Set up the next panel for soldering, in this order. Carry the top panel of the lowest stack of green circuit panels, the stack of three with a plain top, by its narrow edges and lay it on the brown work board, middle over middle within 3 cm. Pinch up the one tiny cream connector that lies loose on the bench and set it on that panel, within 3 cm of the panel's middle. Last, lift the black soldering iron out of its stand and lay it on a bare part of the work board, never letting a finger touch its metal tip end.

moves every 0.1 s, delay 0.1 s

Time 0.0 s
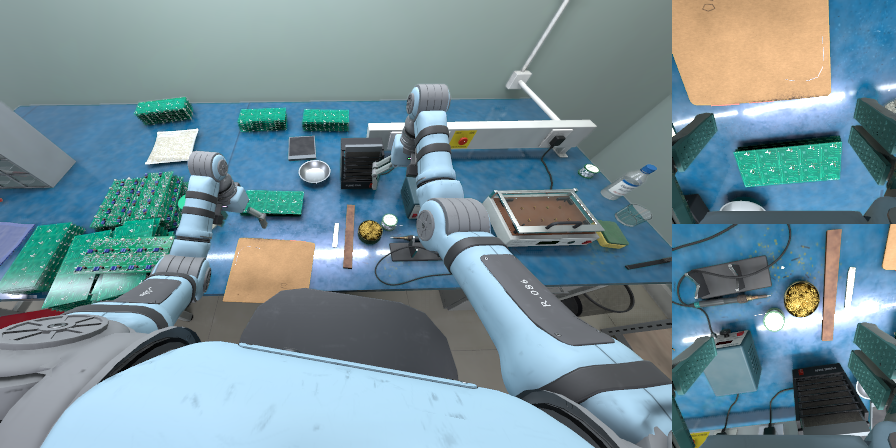C557 R545616355500600500401500515120e547576297 L431645343500600500401500515120e426607286

hold
R500496502502500500500 L500497506500497499500
R500490506506501500500 L501493514501493498500
R501486509509501501500 L504487522501487497500
R501484509509501501500 L508483525501482497500
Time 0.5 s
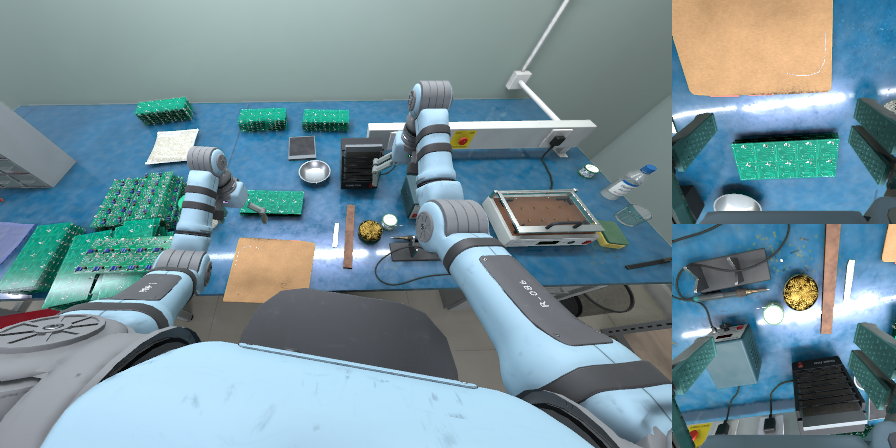C557 R545614356500600506401499516120e547577297 L431643347502600500400502509120e427605289

R501483509510501501500 L511479527501478497500
R501483509510500500500 L513478525501476497500
R501484508510500500500 L515477523502476497500
R501483506510500501500 L515477521502477497500
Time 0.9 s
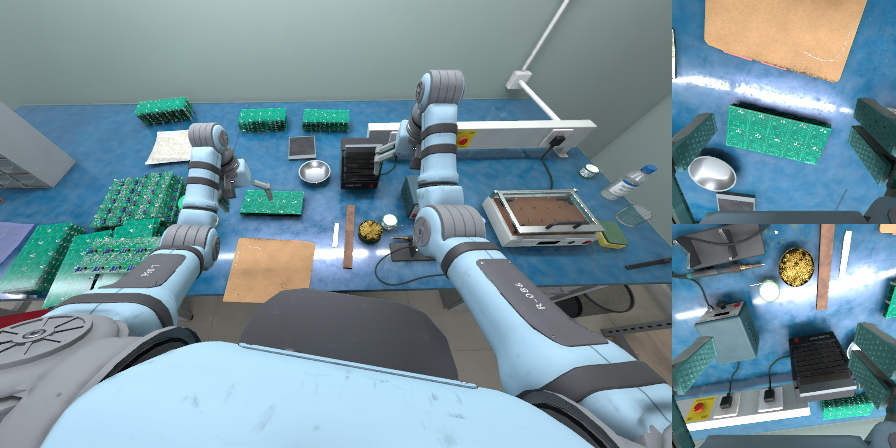C557 R545606360499598521401495516120e546579295 L437634359507600503404507473120e433596300

R501483505510501501500 L516477520502477497500
R501483504510501500500 L515478519501477497500
R501483504510500500500 L516479519501477497500
R501483505510500500500 L515478519502477498500
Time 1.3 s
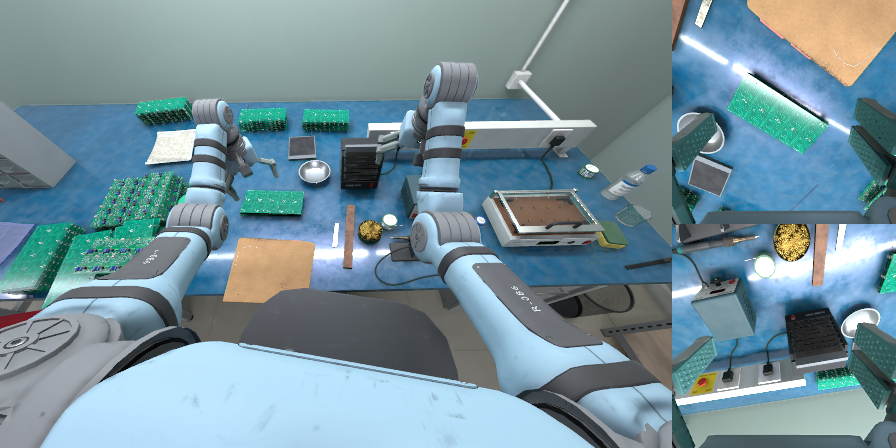C557 R546598362498593536402492516120e545582294 L443624367509599506419511442120e438588307

R501484505510500500500 L515478520503477498500
R501483505510500500500 L515478520503477498500
R501484504509500500500 L515478520503477498500
R501485504508500500500 L515478521503477498500
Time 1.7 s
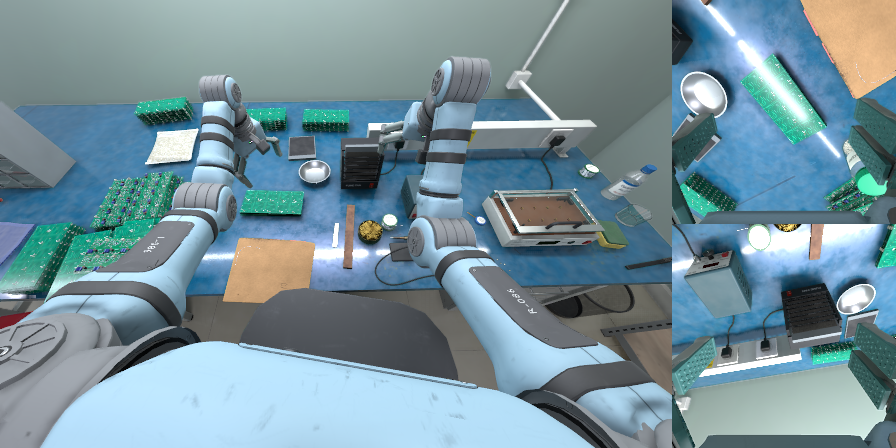C557 R546592364498587549402490515120e544583293 L449615375509599512443515419120e444580312

R501489503506500500500 L515478522503476499500
L514477522503477499500
R500499500501500500500 L513478522504478499500
R500500500 L513479521504479499500
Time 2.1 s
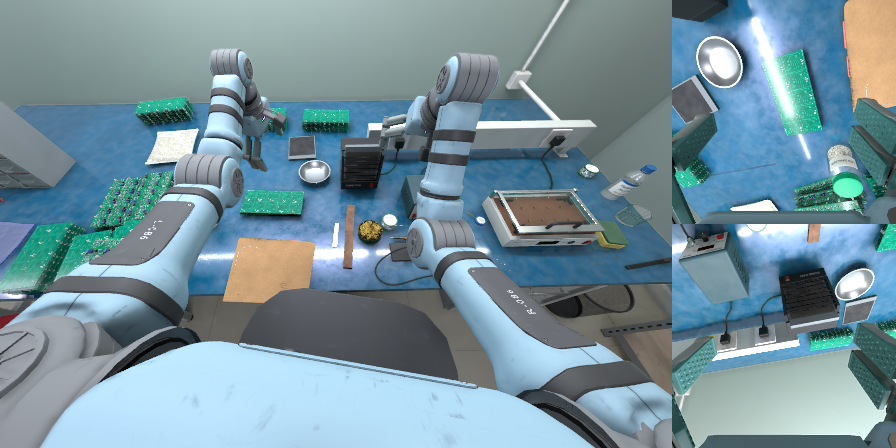C557 R546589365498585553402489514120e544584293 L455607383506598517470518406120e449570316

L511483518504482500500
L508486514503486500500
L504492508502492500500
hold
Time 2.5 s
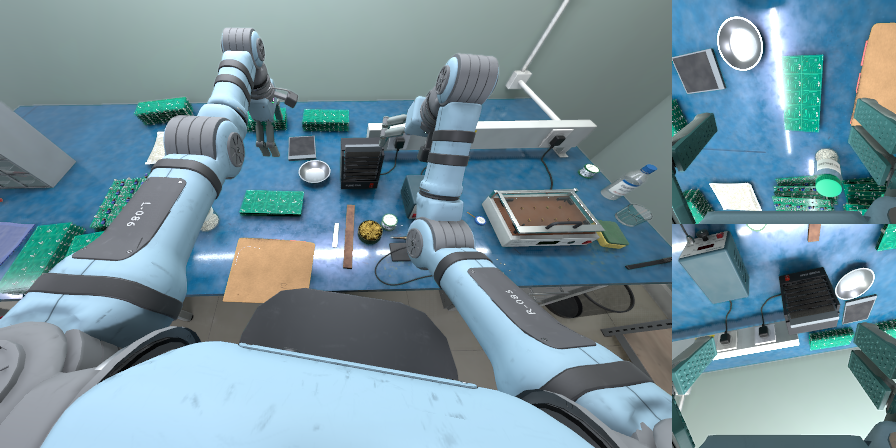C557 R546589365498584554402489514120e544584293 L459601390502598521493521403120e454555318

hold
hold
hold
hold
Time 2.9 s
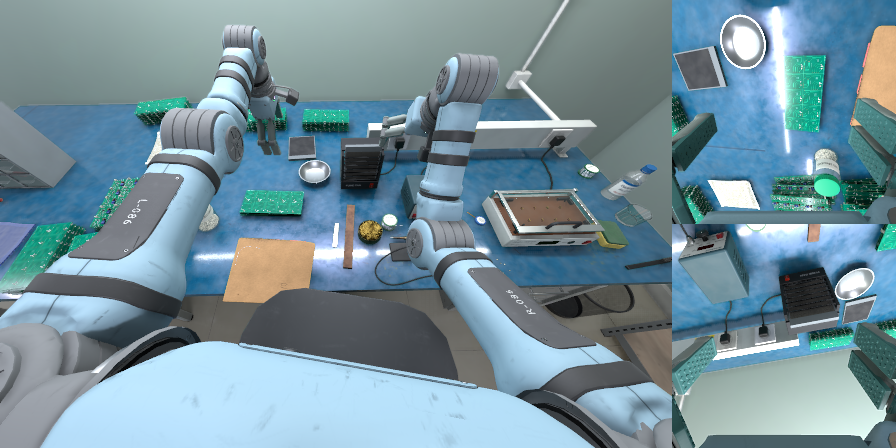C557 R546589365498584554402489514120e544584293 L459601390501598522494522403120e454553318

R501501499 L500501500
R501504499e500505500 L500504500e500505500
R500509500e500510500 L500508500e500510500
R500515500e500515500 L500514500e500516500
R500518500e499518500 L500517500e500519500
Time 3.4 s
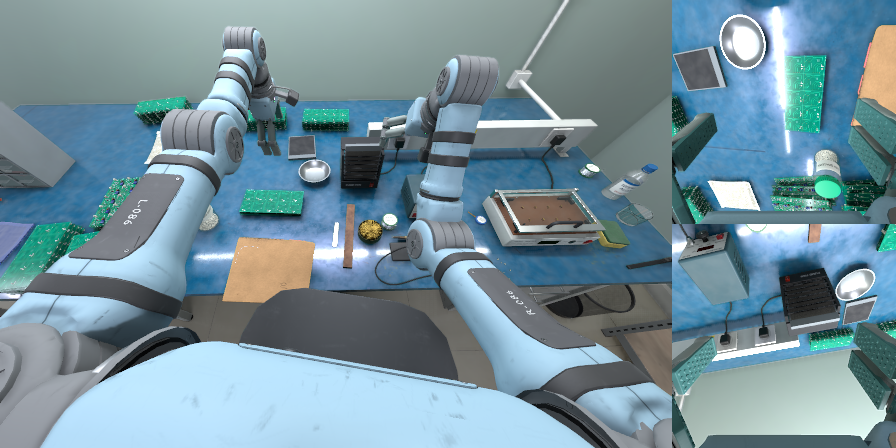C557 R546589365498584554402489514120e544584293 L459601390501597522494522403120e454553318

R500522500e499521499 L500522500e500522500
R500525500e499523499 L500525500e500524500
R500524500e499523499 L500524500e500524500
R500520500e499521500 L500521500e500522500
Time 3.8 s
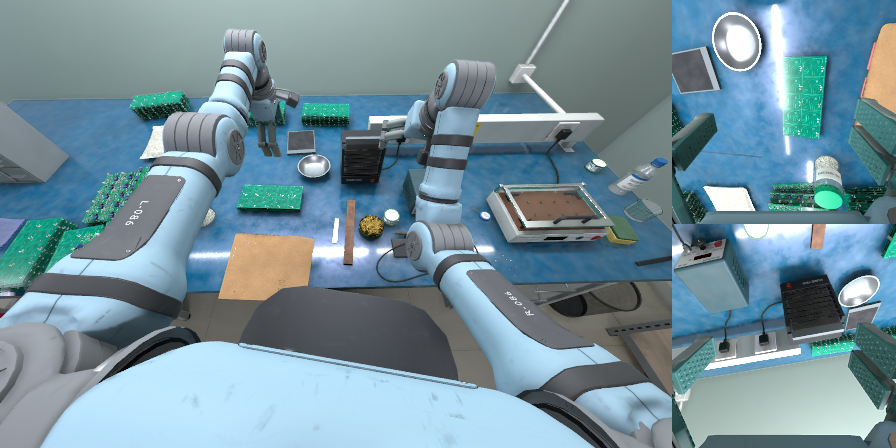C557 R546591365498584554402489514120e544586292 L459603390501597522494522403120e454556318

R500520500e500521500 L500521499e500522500
R500518499e500520501 L500519500e500520500
R500522499e500522500 L500522500e500523500
R500521500e500522500 L500521500e500522500
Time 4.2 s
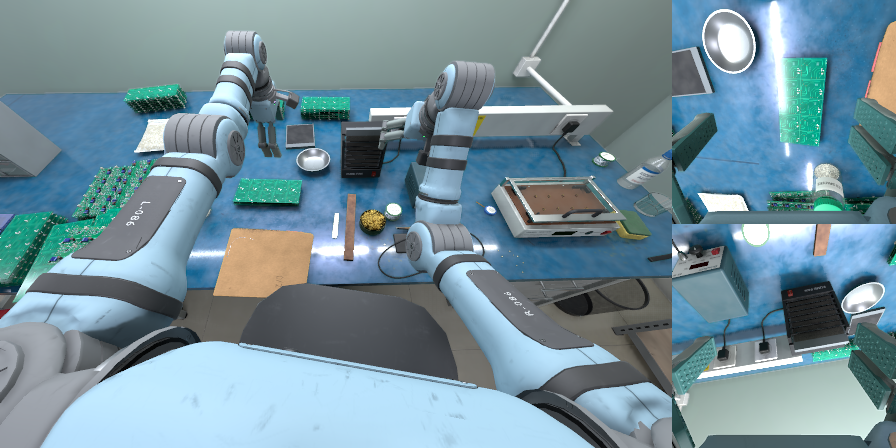C557 R546590365498584554402489514120e544586292 L459602390501597522494522403120e454556318

R500522500e500522500 L500521500e500523500
R500522500e500522500 L500522500e500522500
R500522500e500522500 L500522499e500523500
R500521500e500521500 L501521500e500522500
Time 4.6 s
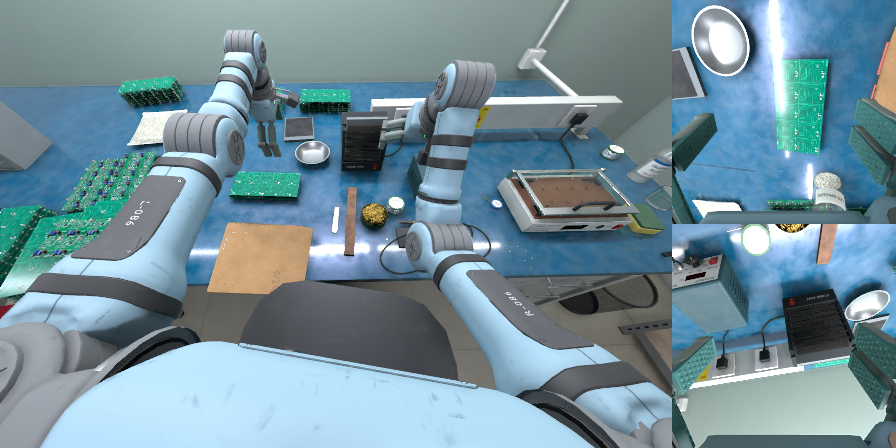C557 R546591365498584554402489514120e544585292 L459602390501597522494522403120e454554318

R500520499e500521500 L501521500e500521500
R500521499e500521500 L500521500e500521500
R500520500e500521500 L500520500e500521500
R500522500e500522500 L500521500e500523500
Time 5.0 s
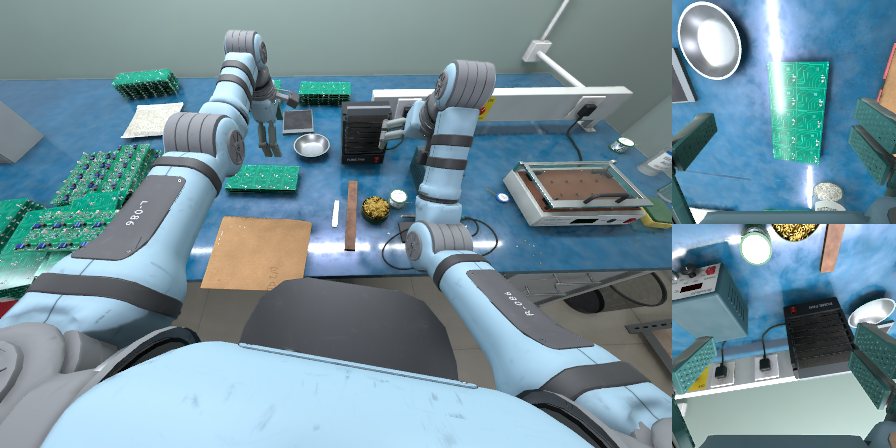C557 R546591365498584554402489514120e544585292 L459602390501597522494522403120e454554318

R500521500e500522500 L500521500e500523500
R500522500e500522500 L500522500e500523500
R500521500e500522500 L500522500e500522500
R500523500e500523500 L500523500e500523500
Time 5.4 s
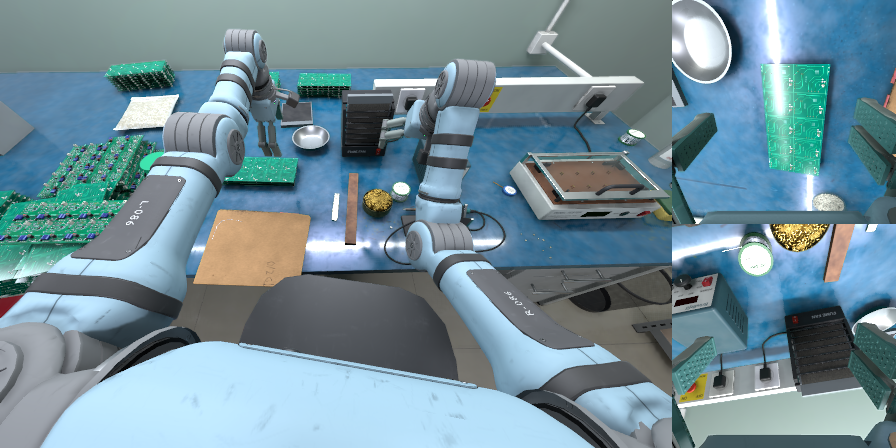C557 R546590365498584554402489514120e544586293 L459602390501597522494522403120e454555318

R500522500e500523500 L500522500e500523500
R500522499e500523500 L500521500e500523500
R500518499e500520501 L500518500e500520500
R500514500e500516501 L500514500e500516500
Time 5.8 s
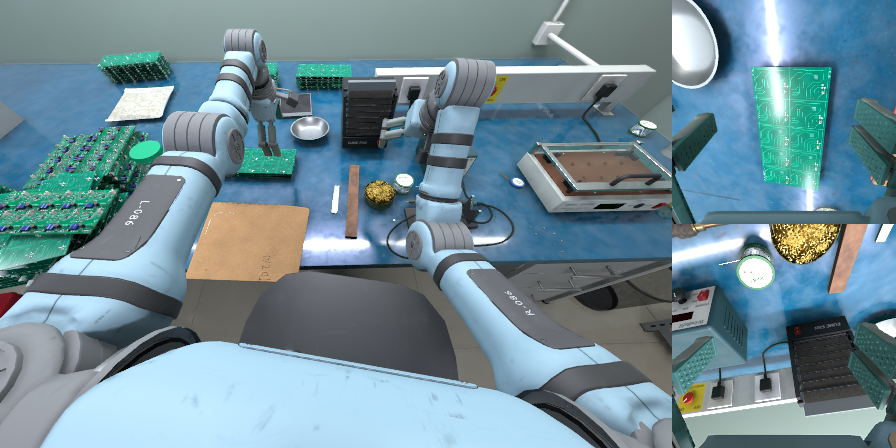C557 R546590365498584554402489514120e544585293 L459602390501597522494522403120e454555318

R500509500e500510501 L500509500
hold
L500501499
hold
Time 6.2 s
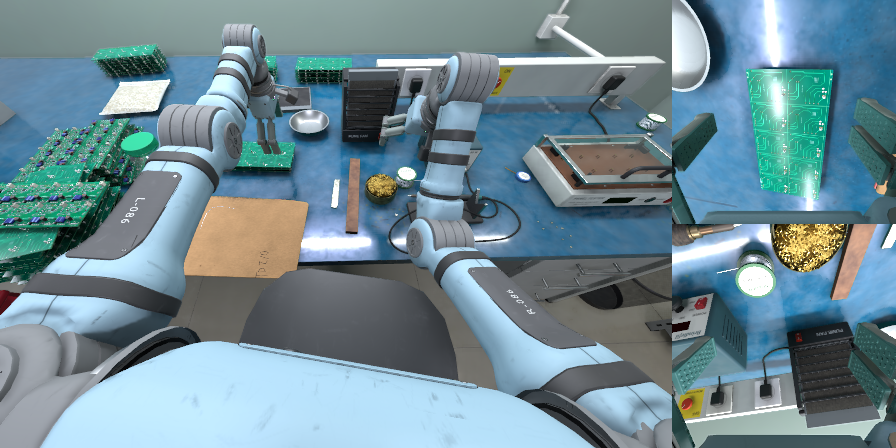C557 R546588365498584554402489514120e544583293 L459600390501597522494522403120e454552318

hold
hold
L501507508505500500460
L501513517511500499460
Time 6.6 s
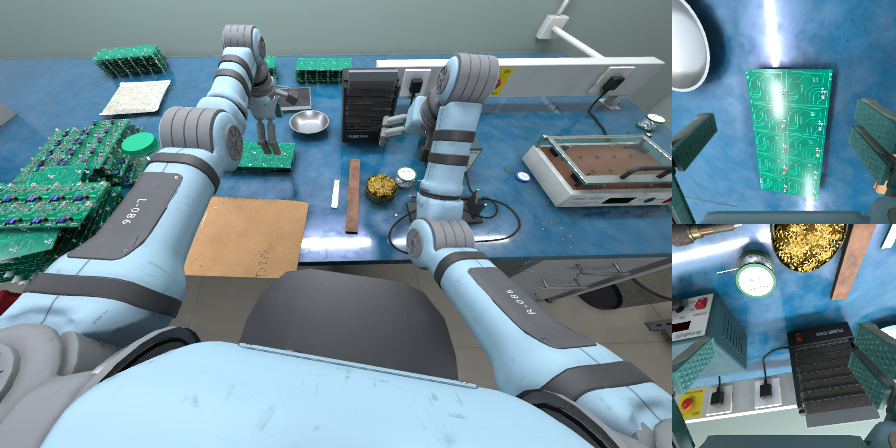C557 R546589365498584554402489514120e544584293 L459600390501597522494522403120e454552318

R500501500 L502519527517500499460
R500501500 L502523533520500499460
L502525535522500499460
L502523533522500499460
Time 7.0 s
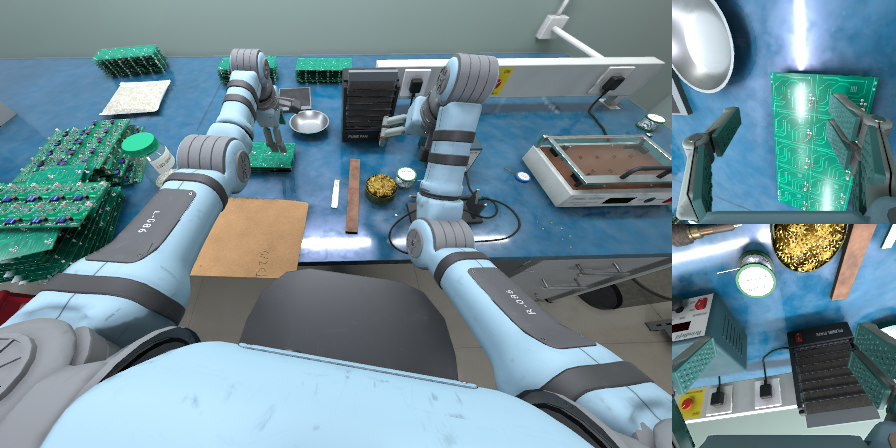C557 R546589365498584554402489514120e544584293 L460608400502591541494541409073e454564317

L501520524516500499460
L501518513509500499460
L501514500503501500474
L502510489499503500500
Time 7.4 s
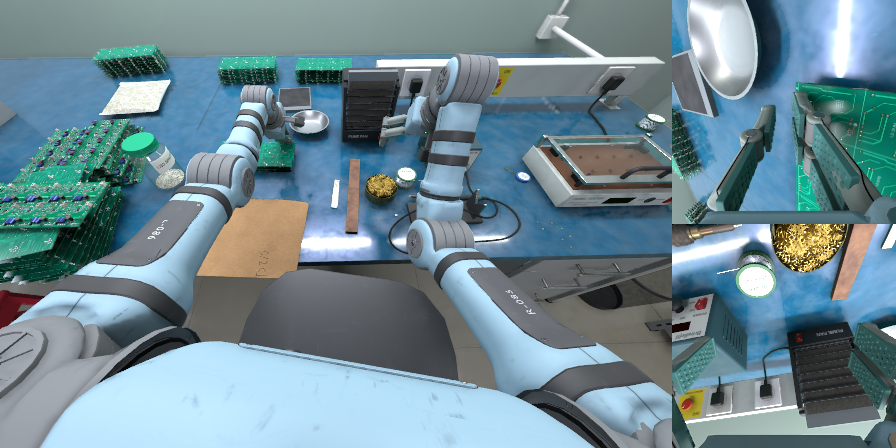C557 R546589365498584554402489514120e544584293 L460617410504580560495560420000e454572315

L503507479496505500500
L503507472493507501500
L502505469491508501500
L501504469491508501500
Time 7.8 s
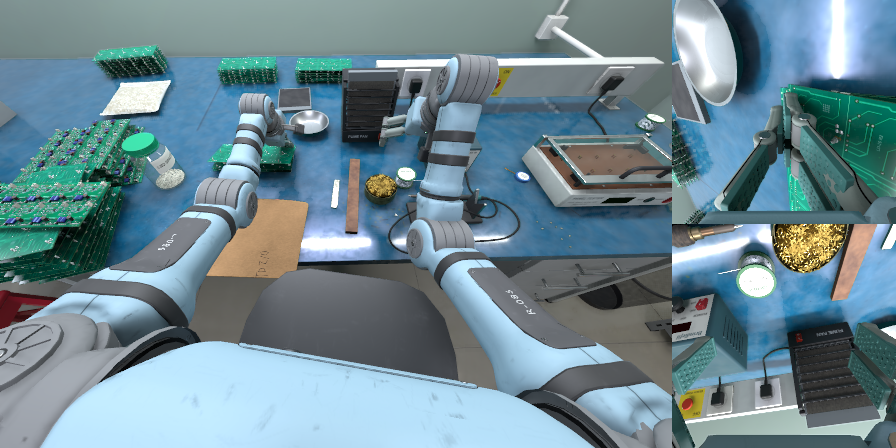C557 R546589365498584554402489514120e544584293 L461618401507583556488556418000e452584310

L501498474492507502500
L499490481492506502540
L495481487490505504540
L490478489488504507540
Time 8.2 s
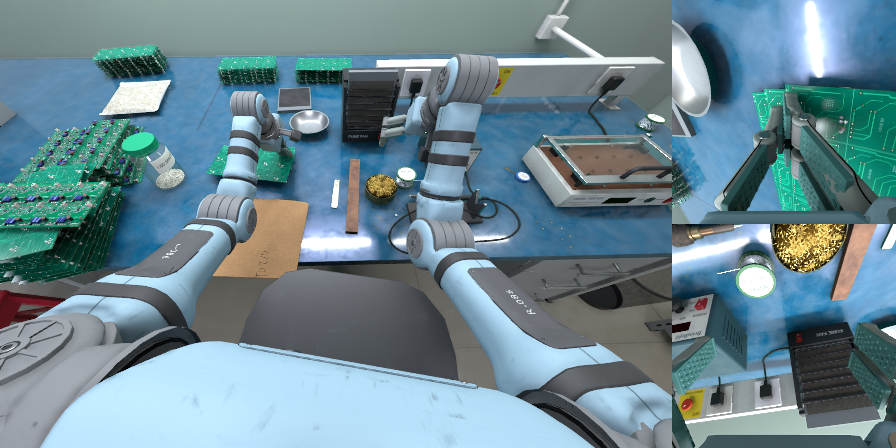C557 R546589365498584554402489514120e544584293 L462616392510588547480548415000e451587309

L485483486484504511540
L480491483481505514540
L479495481481505515540
L480497481482504515540
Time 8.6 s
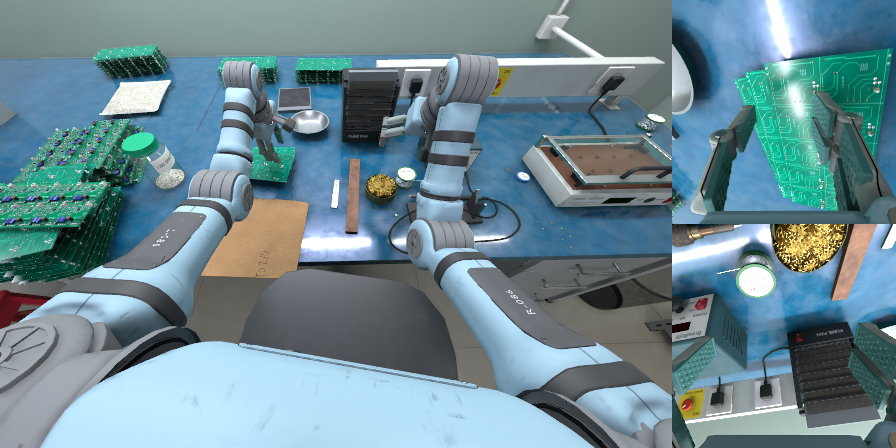C557 R546589365498584554402489514120e544584293 L456610387500596528469527409064e452575314

L484497485486502512540
L489497489490502509527
L494498494494501506500
L497499497
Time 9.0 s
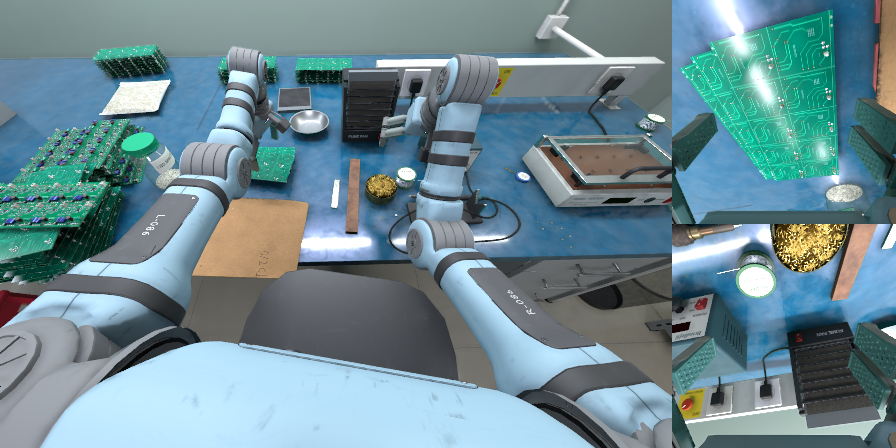C557 R546589365498584554402489514120e544584293 L449609380483598508462501407120e454563317

L499499499
hold
hold
L500505500503496499500
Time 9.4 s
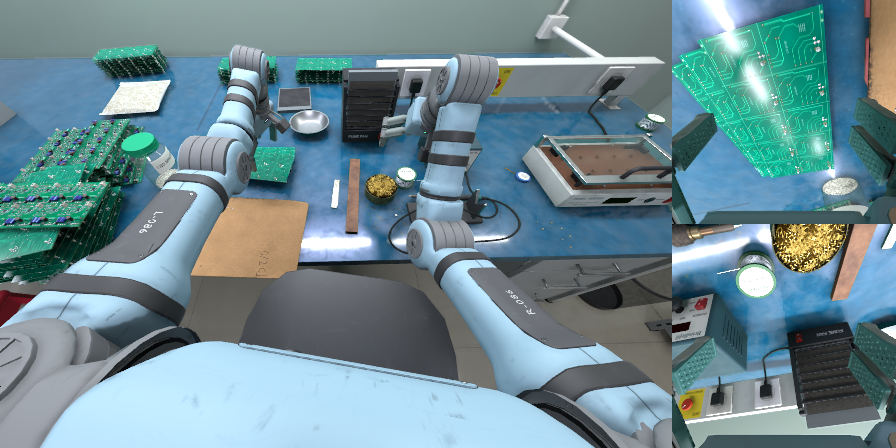C557 R546589365498584554402489514120e544584293 L448609380482598507463499407120e454563317

L500511501507492498500
L500517501510489497500
L500520502511488497500
L500521501508490498500
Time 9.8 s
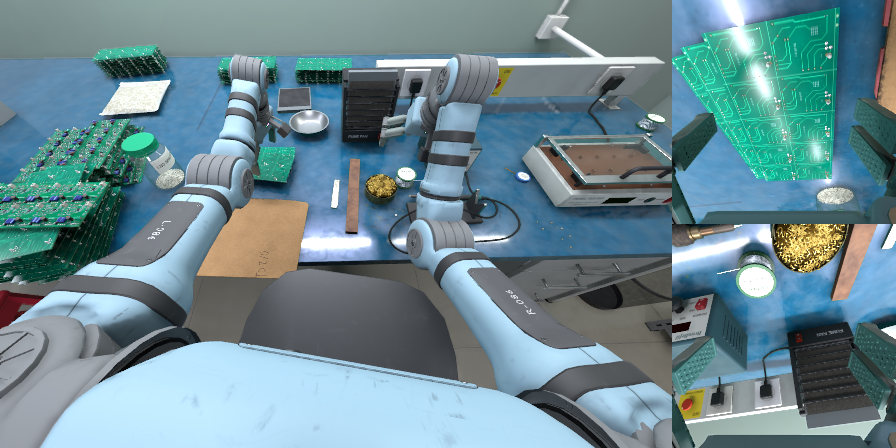C557 R546589365498584554402489514120e544584293 L448613380484598515474511404120e453576313

L500520501505494499500
L500519500
L500517500
L500510502
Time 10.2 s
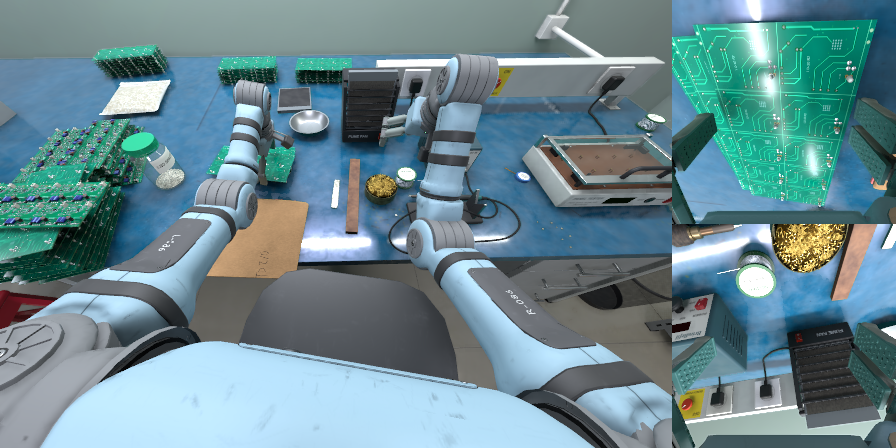C557 R546589365498584554402489514120e544584293 L448621381484597520482517403120e453581311

L501503504
L501499505500500500500
L501500504499500500500
L500501503497499500500
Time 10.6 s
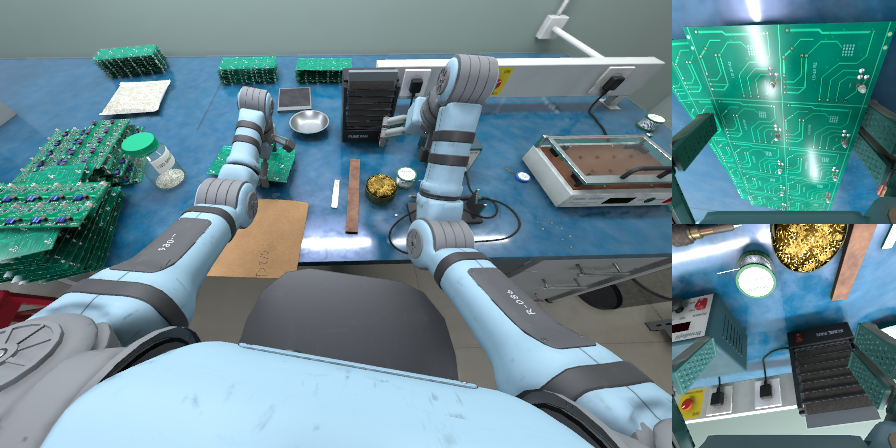C557 R546589365498584554402489514120e544584293 L448624382484597519482517403120e453579313

L500502501496499500500
L499502500495499501500
L499502499495499501500
L500500497496499501500
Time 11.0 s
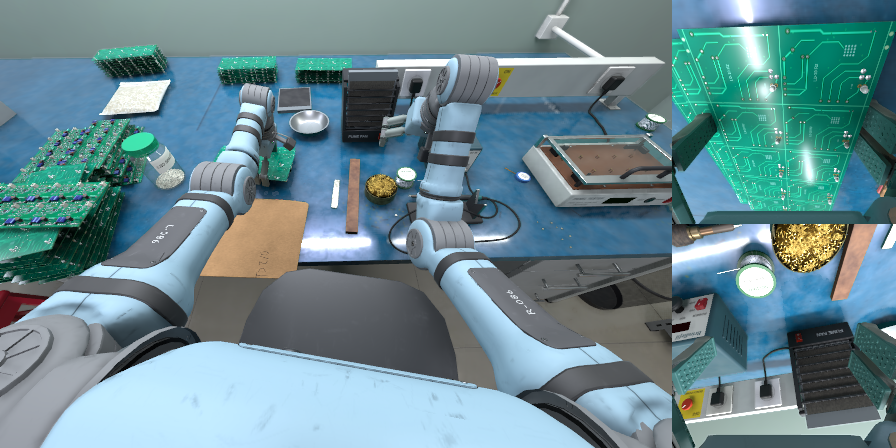C557 R546589365498584554402489514120e544584293 L448625383482598513483510402120e454569316

L500498495497499500500
L500497493496500500500
L499497492496500501500
L499498491496499501500
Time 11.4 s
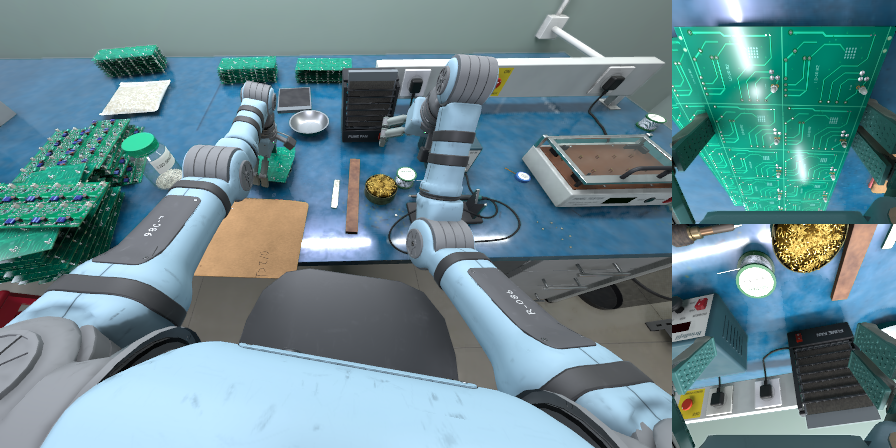C557 R546589365498584554402489514120e544584293 L448624381482598508484505401120e454566316

L499498493496499501500
L499499495
L500499497499500500500
hold
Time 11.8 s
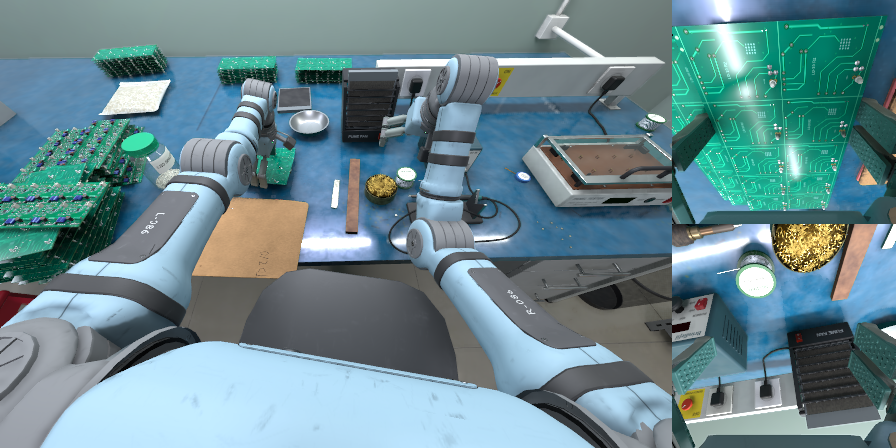C557 R546589365498584554402489514120e544584293 L448624378481598503485500401120e454566316

hold
hold
L500500500500500500484
hold
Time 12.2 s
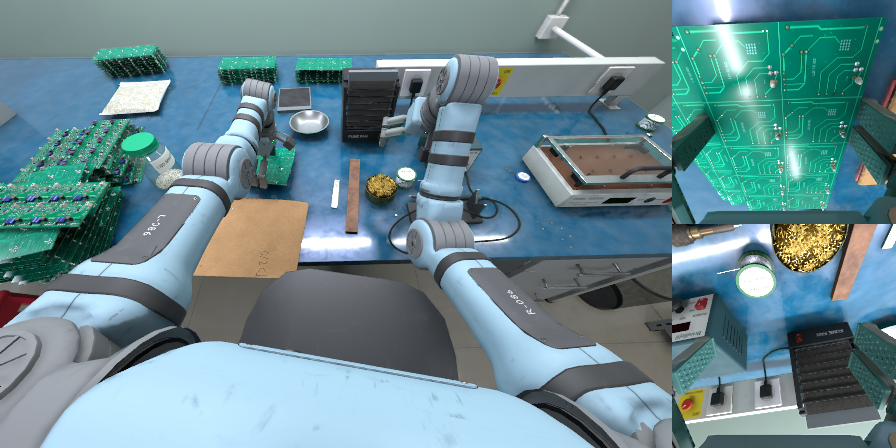C557 R546589365498584554402489514120e544584293 L448624378481598503485500401120e454565316

hold
hold
hold
L500500499
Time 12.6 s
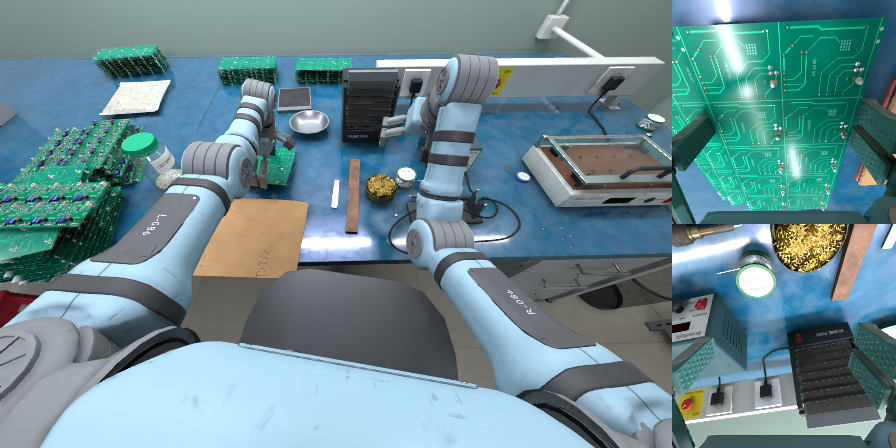C557 R546589365498584554402489514120e544584293 L448624378481598503485500401119e454565317

hold
hold
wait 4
R500498500 L500498499
R500492500e500493500 L500493499e500488501
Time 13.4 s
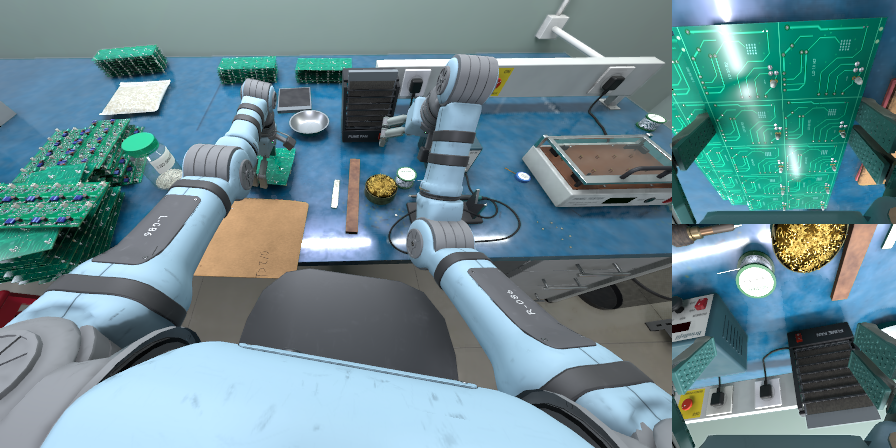C557 R546589365498584554402489514120e544584293 L448623378481598503485500401118e454566316

R500484499e500484500 L500484500e500479501
R500476499e500477500 L500475500e500474501
R500473499e500474501 L500471499e500477500
R500471500e500473502 L500470499e500476500
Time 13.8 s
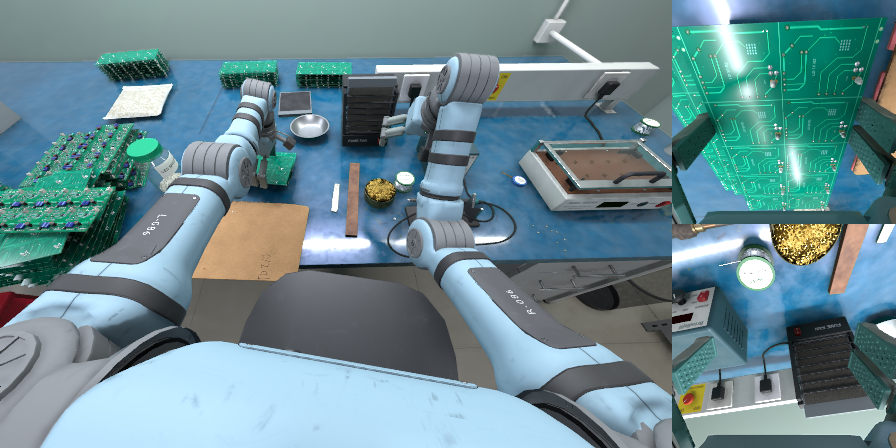C557 R546588365498584554402489514120e544582293 L448623378481598503485500401118e454564316

R500473500e500475501 L500474500e500476500
R500476500e500477500 L500477500e500477500
R500478500e500478500 L500478500e500477500
R500480500e500479499 L500479500e500477500
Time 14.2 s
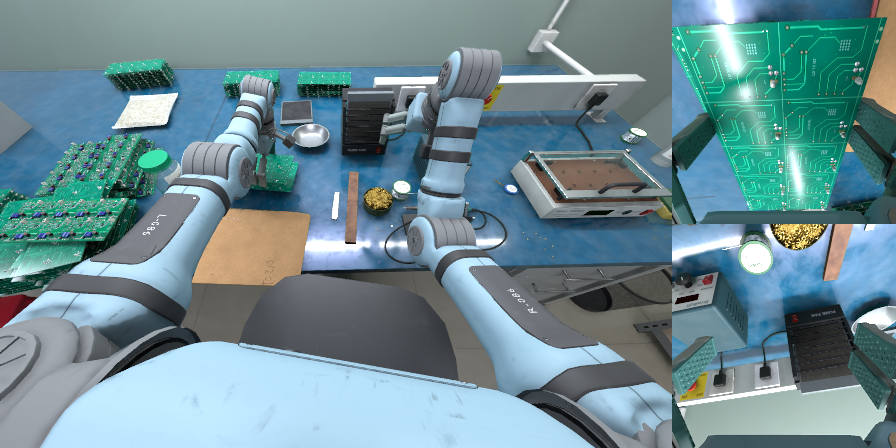C557 R546587365498584554402489514120e544581294 L448622378481598503485500401118e454564316

R500485499e499484497 L500484499e500477500
Le500487501
hold
hold
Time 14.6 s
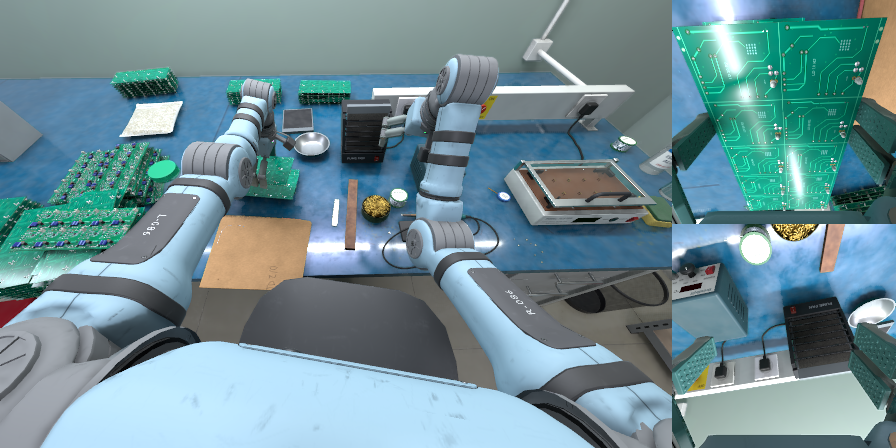C557 R546589365498584554402489514120e544584293 L448624378481598503485500401118e454566317

hold
hold
L498500495500505500500
L495501490501510500500
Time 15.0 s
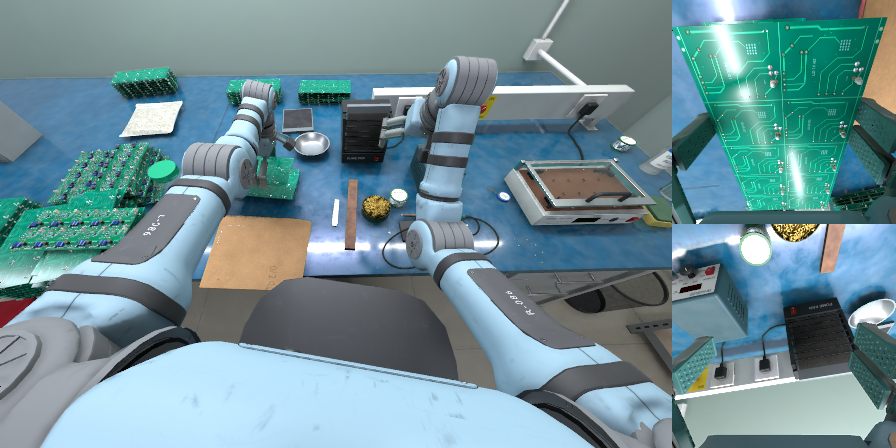C557 R546589365498584554402489514120e544584293 L448624378481598503484500401118e454569316

L492504482502516499500
L489506477502520499500
L487507475502523500500
L487507475501524500500
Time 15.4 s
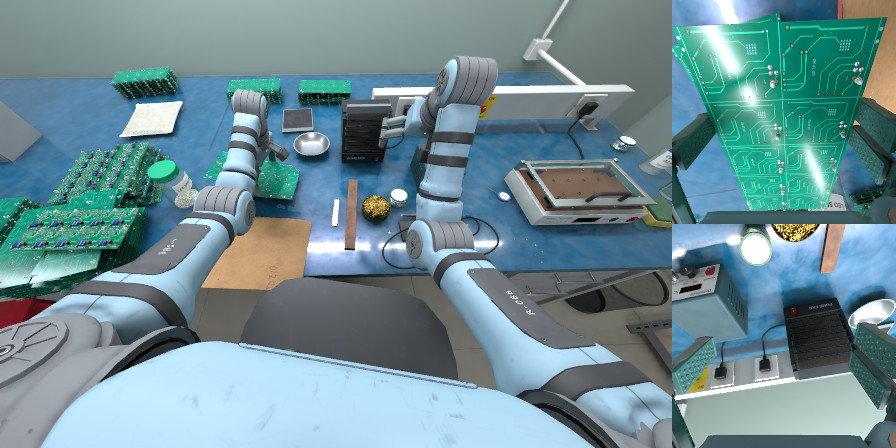C557 R546589365498584554402489514120e544584293 L444626371484598512461505408118e448591306

L486507476502524500500
L486507477502523500500
L486507476502523500500
L487507474502523500500
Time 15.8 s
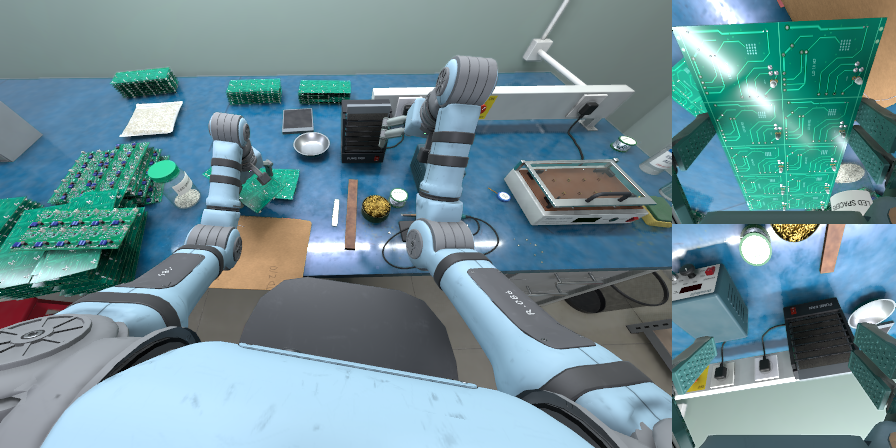C557 R546589365498584554402489514120e544584293 L439629361490597521432508427118e437602295

L489507469502523500500
L491507464501524501500
L495507460500524502500
L499507456499524503500
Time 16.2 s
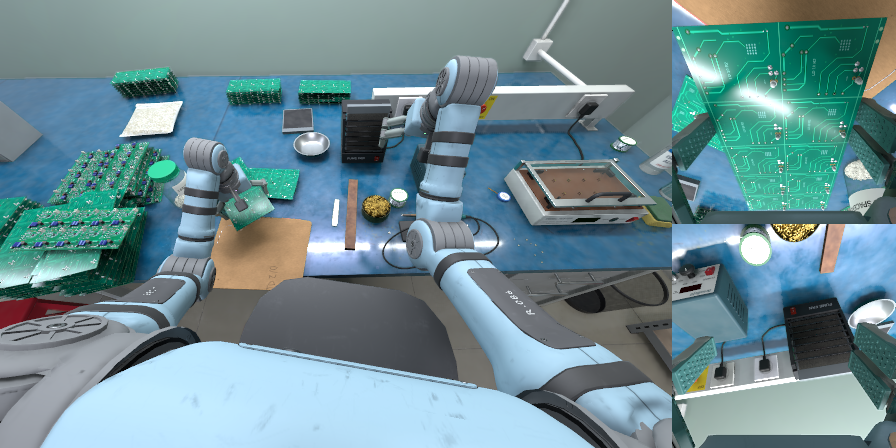C557 R546589365498584554402489514120e544584293 L434631348497596527411510455118e423609281

L503507453497524503500
L506507453496524503500
L507508454495524503500
L508511454495523503500
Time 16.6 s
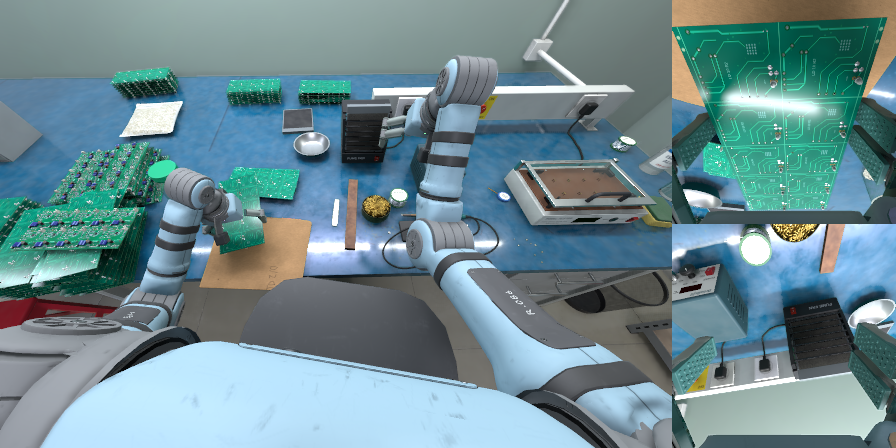C557 R546589365498584554402489514120e544584293 L435634332500596527402505482118e415610270

L508517460495518502500
L508523468496512502500
L507526478496506502500
L506525485
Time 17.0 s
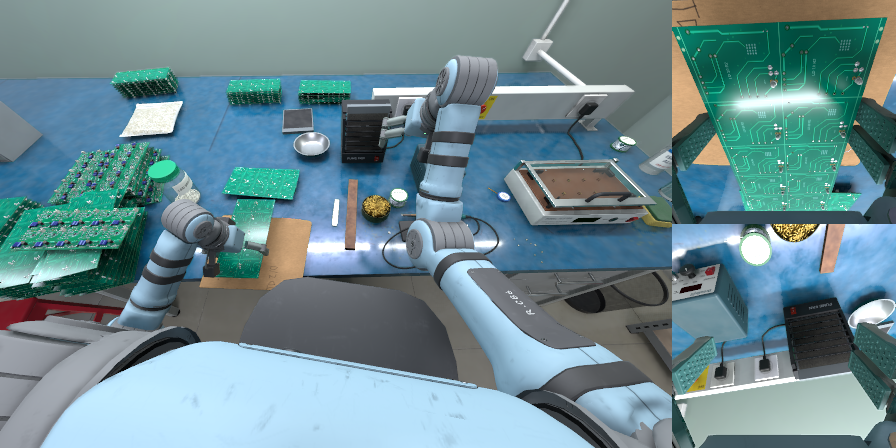C557 R546589365498584554402489514120e544584293 L439642314502598521400500510118e413614254

L503520492
L501514497
hold
L500501500500500500510
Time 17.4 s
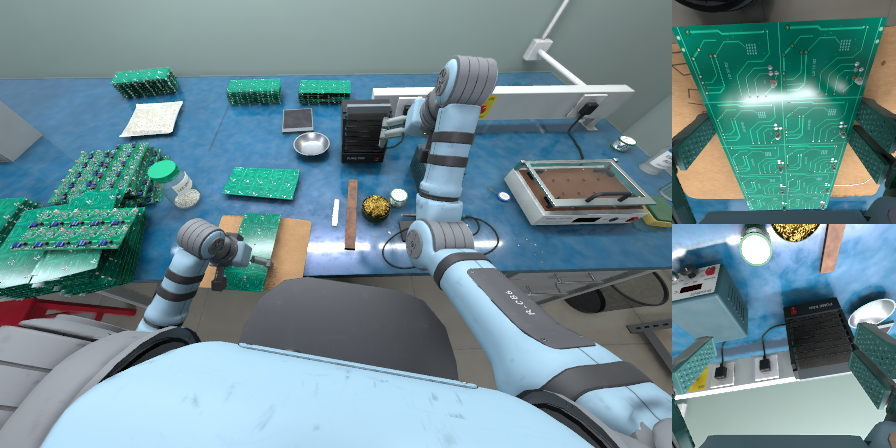C557 R546589365498584554402489514120e544584293 L440650312502598519401500510118e416616250

hold
hold
hold
hold
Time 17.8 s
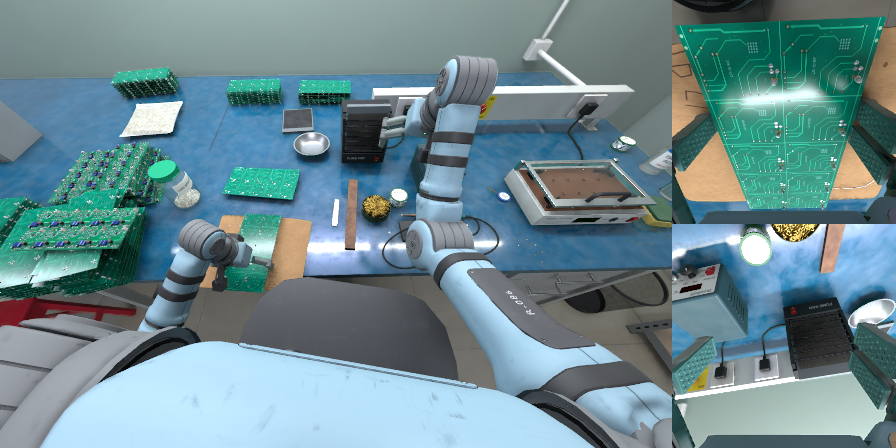C557 R546589365498584554402489514120e544584293 L440650312502598519401500510120e416616250

hold
R500508496497501500460 L500489500
R499518492494501500460 L502478501501500499500
R498529488490502501460 L507471508502500497500
R498536485487502501460 L511470517503500495500
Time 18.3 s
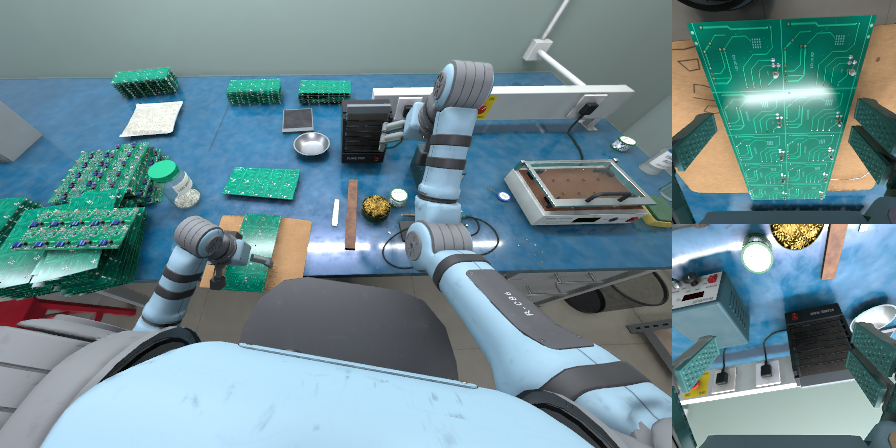C557 R546594363499587549402490516103e543586292 L440644312503598520401501510120e414614254

R497541483486502501460 L508478531503499496500
R497541483486502501460 L504488543503499497460
R497541482485502501477 L507494550504499498460
R498541481485501501500 L515495552505499498460
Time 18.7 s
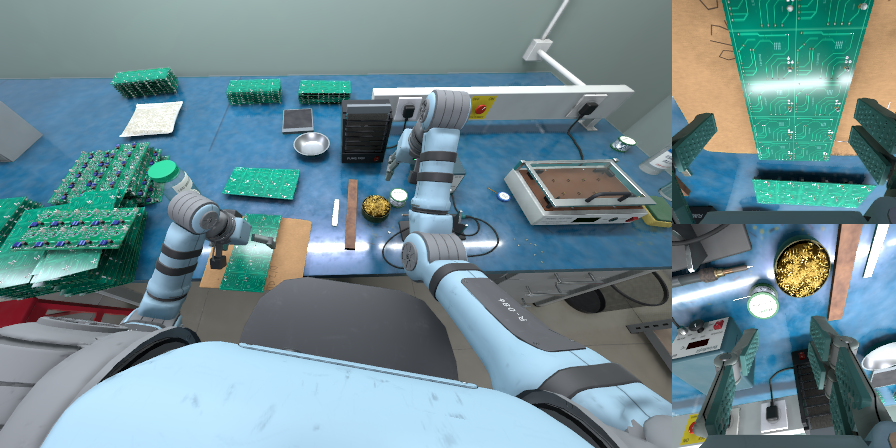C557 R545609357499594534402491520043e542590289 L443637323507597523401505510119e417614265

R498541480485501501500 L524495551504498499460
R498541478485501501500 L531495549502498501460
R499539477486501501500 L537495542500499503460
R499536477487501501500 L542495535498499504477
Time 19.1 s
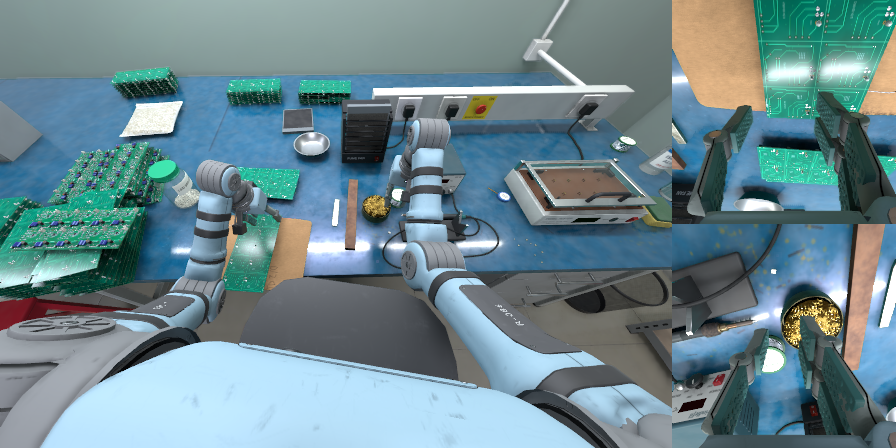C557 R544628348498599510403496524030e543595286 L453635347508596526400506508045e442612284

R499529481489501501500 L546494528497499505500
R500520485492501501500 L546494523496499506500
R500510492 L538495515496500505500
R500503497 L530496508497500504500
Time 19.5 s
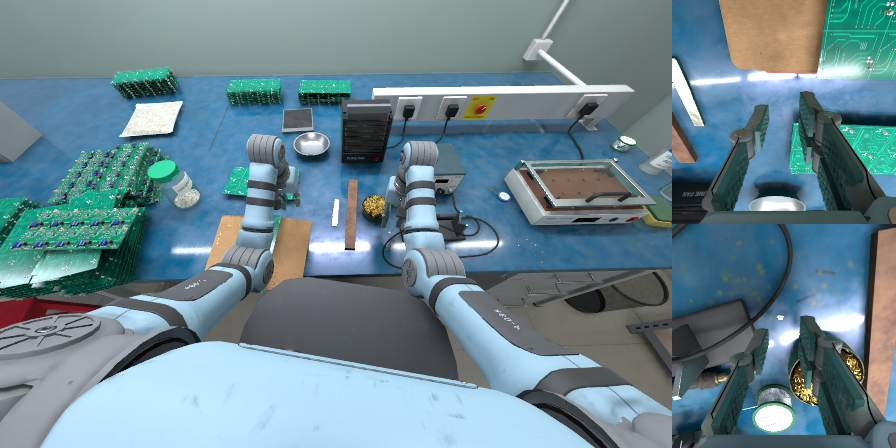C557 R543640340497600496403498526030e544597284 L471633358501598519400499507029e463603294

L516498502
L506499500500500501500
L500500500
hold
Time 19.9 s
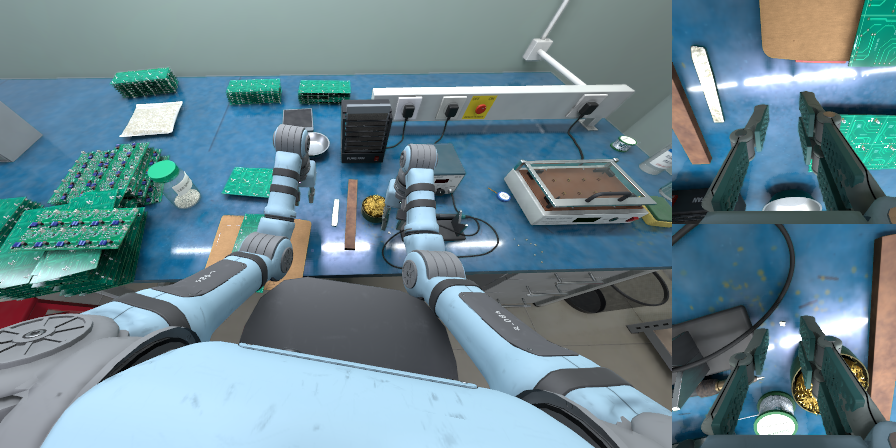C557 R543640340497600496403498526030e544597284 L477632359497599517400496507029e468600295

R500501500500500500483
R500507500500500499500
R500514501500501498500
R500517501501501497500
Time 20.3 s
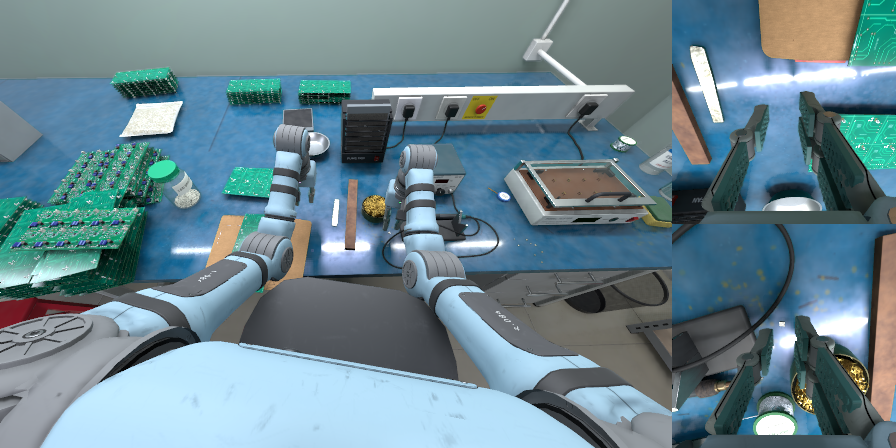C557 R543642340497600496403499526013e543598284 L477633359498599517400496507029e468601295

R500517501501501497500
R500514500
R500510500
R501505500
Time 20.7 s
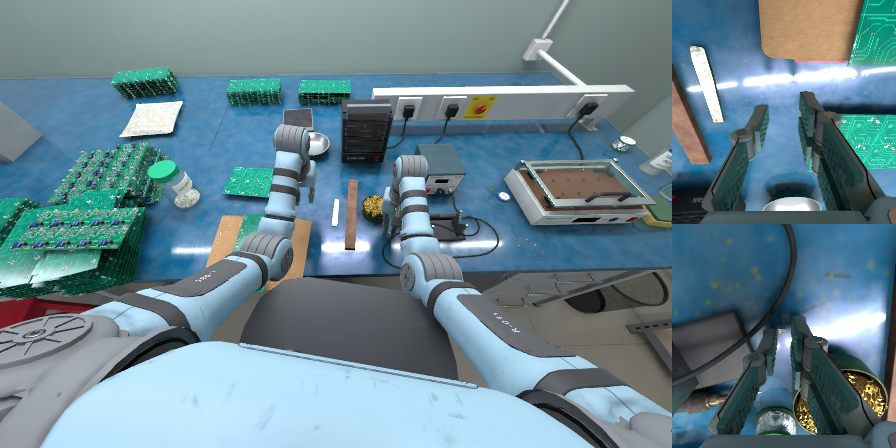C557 R543648341501600496404502527013e543598283 L477633359498599517400496507029e468601295

hold
R500503500500500500493
hold
hold
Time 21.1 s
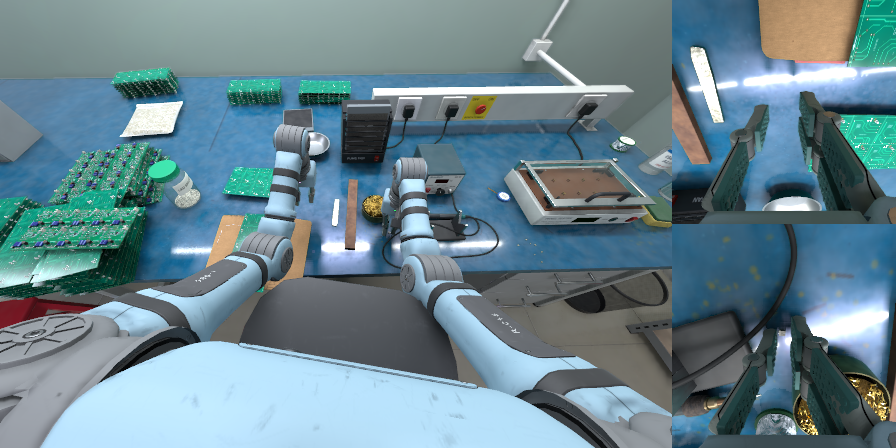C557 R543649341500600497404501527013e543599283 L477633359498598517400497507029e468601296

hold
R502497499
R502489499
R501482500
